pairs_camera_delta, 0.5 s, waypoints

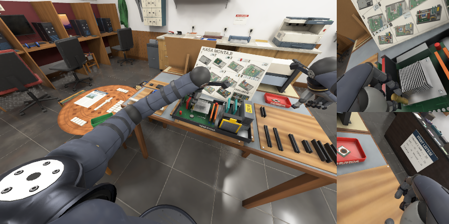R 613 -17 520, -1 73 68, 99 -9 11, 25, tips 17 19 106, 16 75 108, 6 44 74, -10 40 66, -21 39 60. L 138 -53 603, -3 71 70, -18 69 -71, 0, tips 7 -37 124, 25 -54 125, 7 -45 70, -10 -42 62, -21 -40 56. Base. Camera 1262, 0 -73 -68

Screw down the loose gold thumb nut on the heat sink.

R: position x=+0 y=+0 z=+0 rotation rx=+0.0 ry=-0.1 rz=-0.1 grip=+1 thumb thumb_x=+0 thumb_y=+0 thumb_z=+0 index index_x=+0 index_y=+1 index_z=+0 middle middle_x=+0 middle_y=+0 middle_z=+0 ring ring_x=+0 ring_y=+0 ring_z=-1 little little_x=+0 little_y=+0 little_z=+0 | L: position x=+0 y=+0 z=+1 grip=+8 thumb thumb_x=+5 thumb_y=+8 thumb_z=+0 index index_x=-6 index_y=-8 index_z=+0 middle middle_x=+0 middle_y=+0 middle_z=-1 little little_x=+0 little_y=+0 little_z=+0 | base forward=+0 left=+0 turn_left=+0.0
